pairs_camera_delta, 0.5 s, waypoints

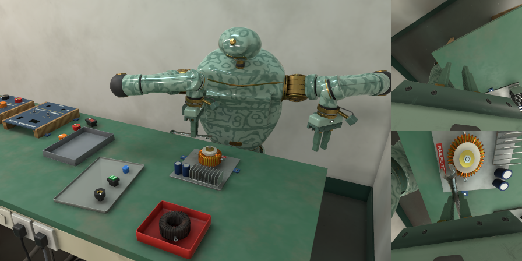R -5 10 1279, -1 89 45, -29 43 -86, 13. L 430 56 1138, -2 89 45, -90 18 -40, 27. Base. Camera 694, 0 -89 -45

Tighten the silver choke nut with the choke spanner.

R: position x=+0 y=+0 z=+0 rotation rx=+0.0 ry=-0.1 rz=+0.1 grip=-13 | L: position x=+53 y=+5 z=-11 rotation rx=+0.4 ry=-7.0 rz=-4.1
